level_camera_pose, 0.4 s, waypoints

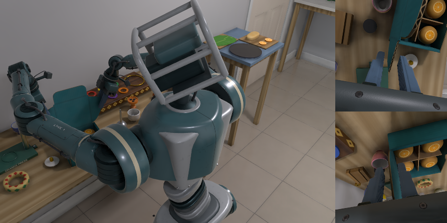R -278 823 1160, -39 88 -25, 54 0 -84, 24. L -475 781 1034, 22 97 13, 54 -1 -84, 24. Base. Camera 980, 2 59 80, 100 -4 0
R430706540461588475554500416024 L381695509522597513554499416024 B500500500

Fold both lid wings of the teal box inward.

R430706540461588474554499416000 L381695509522597513554499416000
